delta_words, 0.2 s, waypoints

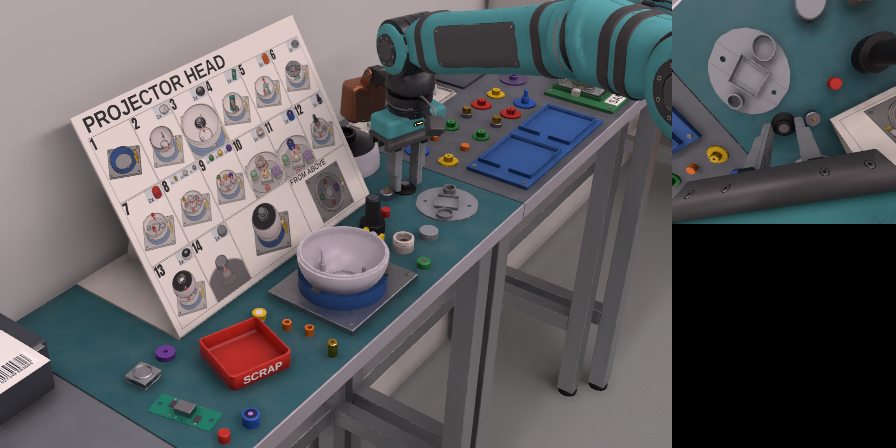R 113 784 1330, 0 100 0, -81 0 -58, 30. Camera 803, 0 55 84, 100 -1 0

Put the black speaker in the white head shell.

R down 1 near 1 tipaway 0 close 28
